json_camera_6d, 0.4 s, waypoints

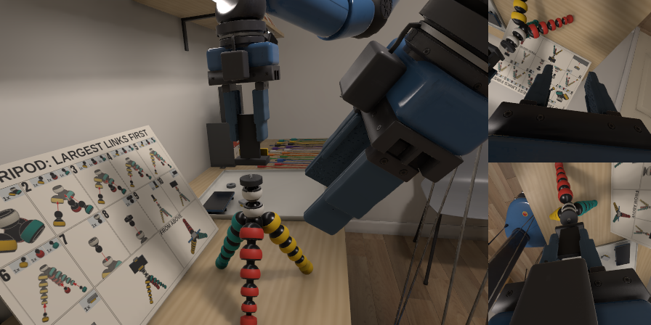R 7 -47 455, 8 96 27, -94 -1 33, 31. L 70 25 258, -45 68 58, -18 56 -81, 50. Base. Camera 1167, -8 -96 -26
{"right": {"position": [0.007, -0.047, 0.455], "rotation": [-0.322, 0.280, -0.905, -0.943, -0.014, 0.331], "gripper": 0.031}, "left": {"position": [0.070, 0.025, 0.258], "rotation": [0.873, 0.470, 0.131, -0.183, 0.564, -0.805], "gripper": 0.050}, "base": [0.000, 0.000, 0.000]}

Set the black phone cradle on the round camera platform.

{"right": {"position": [0.002, -0.045, 0.443], "rotation": [-0.206, 0.277, -0.938, -0.976, 0.014, 0.219], "gripper": 0.001}, "left": {"position": [0.070, 0.025, 0.258], "rotation": [0.874, 0.468, 0.131, -0.181, 0.564, -0.806], "gripper": 0.050}, "base": [0.000, 0.000, 0.000]}
